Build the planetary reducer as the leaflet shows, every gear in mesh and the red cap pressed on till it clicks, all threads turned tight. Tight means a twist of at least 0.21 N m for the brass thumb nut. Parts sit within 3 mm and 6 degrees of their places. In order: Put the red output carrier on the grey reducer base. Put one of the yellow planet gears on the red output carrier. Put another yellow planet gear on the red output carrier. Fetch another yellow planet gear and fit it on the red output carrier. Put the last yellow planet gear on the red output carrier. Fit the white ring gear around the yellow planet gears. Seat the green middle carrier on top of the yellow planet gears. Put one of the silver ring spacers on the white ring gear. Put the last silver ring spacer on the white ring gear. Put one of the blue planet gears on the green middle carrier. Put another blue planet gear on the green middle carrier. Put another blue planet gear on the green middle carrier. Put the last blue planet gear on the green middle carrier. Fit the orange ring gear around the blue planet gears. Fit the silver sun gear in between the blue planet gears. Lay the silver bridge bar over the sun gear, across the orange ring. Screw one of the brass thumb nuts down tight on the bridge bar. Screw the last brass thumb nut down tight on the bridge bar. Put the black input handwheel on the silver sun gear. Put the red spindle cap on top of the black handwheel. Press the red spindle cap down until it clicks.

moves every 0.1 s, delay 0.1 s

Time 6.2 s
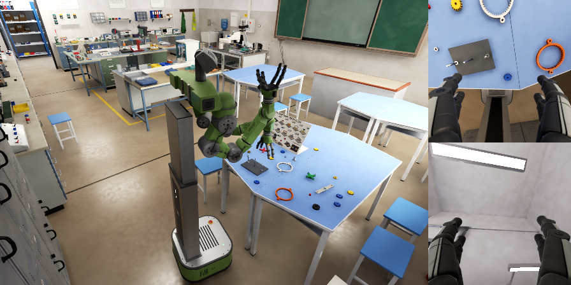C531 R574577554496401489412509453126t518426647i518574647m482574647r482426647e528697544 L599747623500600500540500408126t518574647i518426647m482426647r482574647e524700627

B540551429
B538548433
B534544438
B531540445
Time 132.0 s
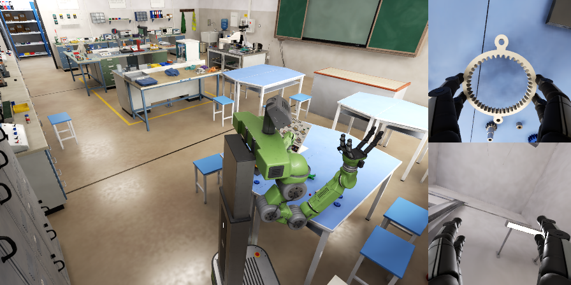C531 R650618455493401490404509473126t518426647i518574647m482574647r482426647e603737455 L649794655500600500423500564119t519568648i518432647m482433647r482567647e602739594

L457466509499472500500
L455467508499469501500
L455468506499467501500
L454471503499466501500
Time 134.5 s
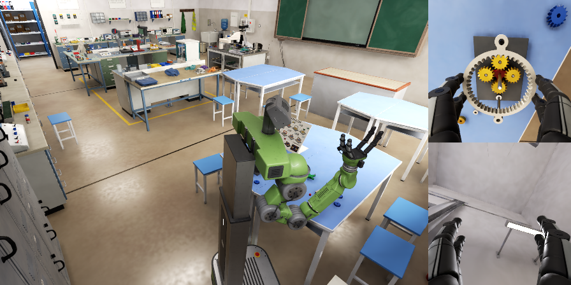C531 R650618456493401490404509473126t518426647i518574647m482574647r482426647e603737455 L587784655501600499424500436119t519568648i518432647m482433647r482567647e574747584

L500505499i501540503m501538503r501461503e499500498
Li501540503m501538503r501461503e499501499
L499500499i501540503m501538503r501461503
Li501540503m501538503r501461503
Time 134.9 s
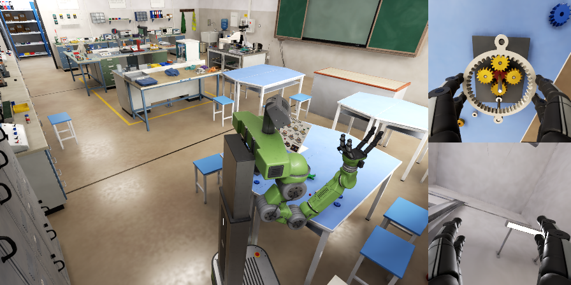C531 R650618455493401490404509473126t518426647i518574647m482574647r482426647e602737455 L587786655501600499424500436119t519568648i518432647m482433647r482567647e574747583

Li501540503m501538503r501461503
L499500499i502540503m502538503r502461503
L499508499i502540503m502538503r502461503
L500517499i502540503m502538503r502461503
L500523499i502540503m502538503r502461503
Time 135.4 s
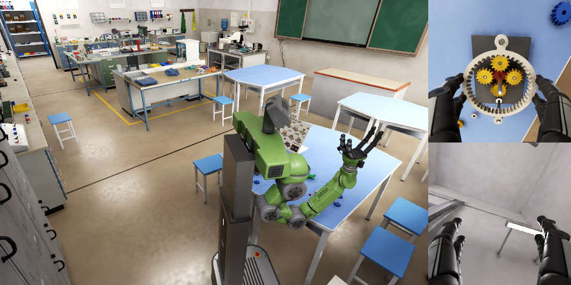C531 R650618455493401490404509473126t518426647i518574647m482574647r482426647e603737455 L587788655501600500424500436120t519568647i518433647m482434647r482567647e574748583

L499530498
L499534498
L500528500
L500508500
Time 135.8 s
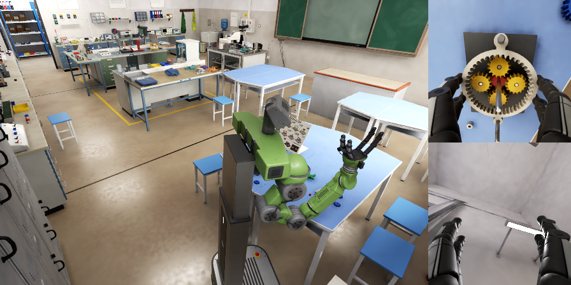C531 R650618456493401490404509473126t518426647i518574647m482574647r482426647e602737455 L587797655501600499423499436120t519568647i518432647m482433647r482566648e574752582

L499502498
L500502499
L500504500
hold
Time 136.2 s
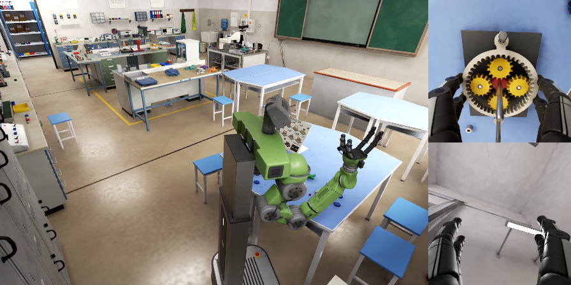C531 R650618455493401490404509473126t518426647i518574647m482574647r482426647e603737455 L587799655501600499423500436120t519568647i518433647m482434648r482567648e574753581

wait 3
Lt500480504i500529504m500528504r500470504
Lt500494501i500510502m500509502r500490502
Lt500501500i500499500m500499500r500501500
Lt500501500i500499500m500499500r500501500
Lt500501501i500499501m500499501r500501501
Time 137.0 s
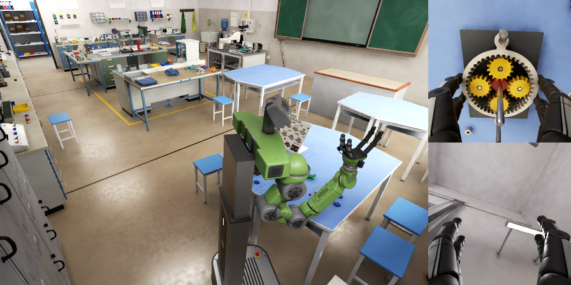C531 R650618456493401490404509473126t518426647i518574647m482574647r482426647e603737455 L587800655501600499423500436124t519571647i518431647m482432647r482569647e574753581

Lt500501501i500498501m500498501r500501501
Lt500502501r500501501
Lt500501500
Li500501500
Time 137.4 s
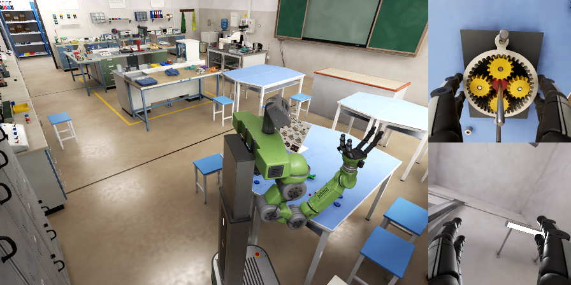C531 R650618455493401490404509473126t518426647i518574647m482574647r482426647e603737455 L587800655501600499424500436126t519573647i518428648m482429648r482571648e574753581

hold
hold
L499494499
L499488499
L499481499
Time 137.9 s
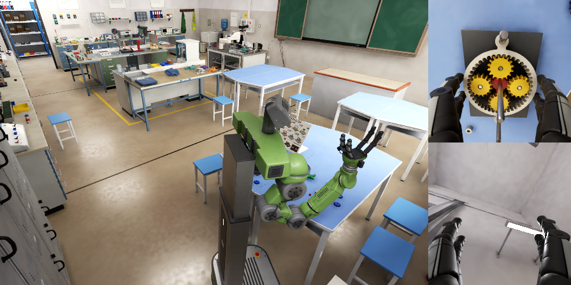C531 R650618456493401490404509473126t518426647i518574647m482574647r482426647e603737455 L587798655501600499423500436126t519573647i518429648m482430648r482571648e574753581

L500477499i500499499m500499499r500500499
L500475499i500498499m500498499r500501499
L499475499r500502499
L499475499
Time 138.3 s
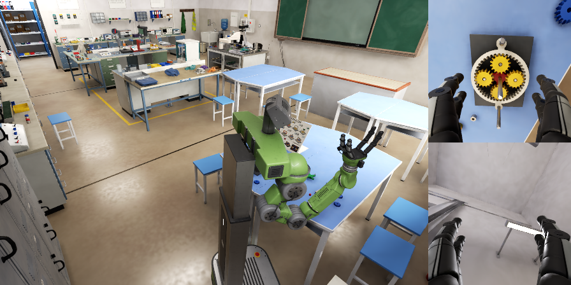C531 R650618455493401490404509473126t518426647i518574647m482574647r482426647e603737455 L587789655501600499424500436126t519573647i518428647m482429647r482571647e574750582

L500475499
L501474499500501500500
L502474499
L501484498
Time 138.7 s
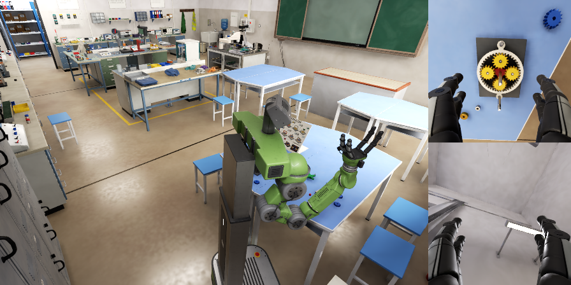C531 R650618456493401490404509473126t518426647i518574647m482574647r482426647e603737455 L587778655501600500423501436126t519573647i518428647m482428647r482573647e574744583

Lt499500500
L499499499
hold
L502498498t500498500i500503500m500501500r500498500
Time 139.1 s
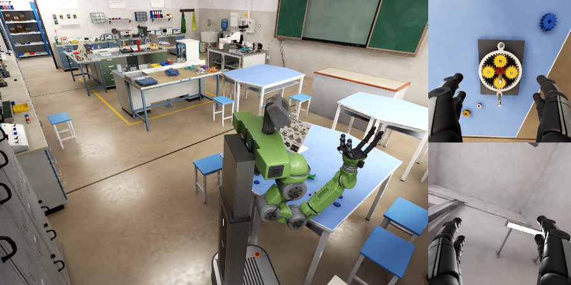C531 R650618455493401490404509473126t518426647i518574647m482574647r482426647e603737455 L587776654501600499423500436126t518573647i518428647m482428647r482573647e574741584

L517494494500502500500t500492500i500508500m500507500r500492500
L533489489500504500500t500489500i500512500m500510500r500489500
L544489486500505500500t500490499i500511499m500510499r500490499
L549492484500506500500t500493499i500511499m500509499r500490499
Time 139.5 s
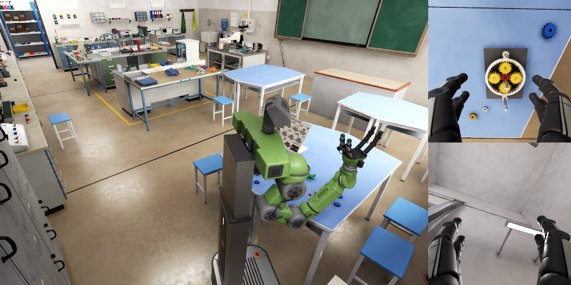C531 R650618456493401490404509473126t518426647i518574647m482574647r482426647e602737455 L597773652501600499421500439109t518563647i518438647m482436648r482563647e576739583

L551494484501507500500t500494500i500511500m500510500r500489500
L551494485501507500500t500494500i500513500m500511500r500488500
L550495484500507499500t500494500i500513500m500511500r500488500
L550495484500507499500t500493500i500512500m500511500r500488500
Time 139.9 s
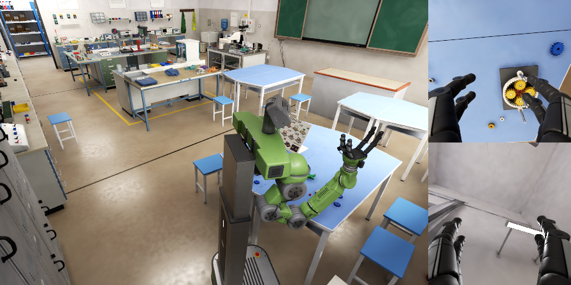C531 R650618455493401490404509473126t518426647i518574647m482574647r482426647e602737455 L619771645499600500415500447087t518555647i518452646m482449647r482550647e584736582

L550496484500508499500t500492500i500512500m500511500r500488500
L550498483500508499500t500491500i500512500m500511500r500488500
L549504483500508499500t500491500i500512500m500512500r500488500
L549509483500508499500t500491500i500512500m500512500r500488500
